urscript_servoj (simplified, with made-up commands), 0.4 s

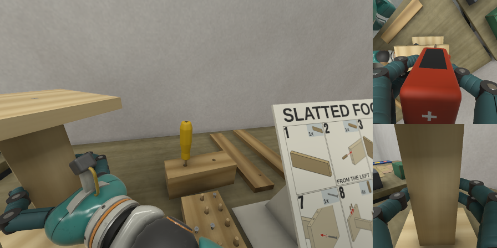R joints 29 8 -56 96 -8 -9 118, 381 228 896, 47 88 1, 88 -47 0, 63, tips 0 -42 145, 12 38 146, -12 38 146. L joints 156 94 -114 110 -52 106 101, 323 325 1228, -2 1 -100, 54 84 -1, 35, tips 0 24 143, 12 -27 146, -12 -28 146. Torso joints 477. Base. Head 0 22. Camera 201 0 1068, 93 0 -38, 0 -100 0
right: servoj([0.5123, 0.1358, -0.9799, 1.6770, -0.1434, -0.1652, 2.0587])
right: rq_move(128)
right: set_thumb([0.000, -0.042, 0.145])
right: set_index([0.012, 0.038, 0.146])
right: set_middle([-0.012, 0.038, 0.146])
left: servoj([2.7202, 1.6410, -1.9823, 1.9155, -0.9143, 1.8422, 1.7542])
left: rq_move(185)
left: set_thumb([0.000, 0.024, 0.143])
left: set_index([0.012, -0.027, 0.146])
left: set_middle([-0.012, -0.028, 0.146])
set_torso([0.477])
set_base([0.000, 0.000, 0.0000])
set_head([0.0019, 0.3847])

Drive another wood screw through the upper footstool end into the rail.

right: servoj([0.5183, 0.1413, -0.9798, 1.6983, -0.1381, -0.1845, 2.0607])
right: rq_move(158)
right: set_thumb([0.000, 0.009, 0.123])
right: set_index([0.012, -0.006, 0.131])
right: set_middle([-0.012, -0.005, 0.132])
left: servoj([2.6635, 1.8415, -1.8638, 2.0061, -0.9709, 1.9727, 1.7266])
left: rq_move(215)
left: set_thumb([0.000, -0.020, 0.116])
left: set_index([0.012, 0.012, 0.129])
left: set_middle([-0.012, 0.012, 0.129])
set_base([0.000, 0.000, 0.0003])
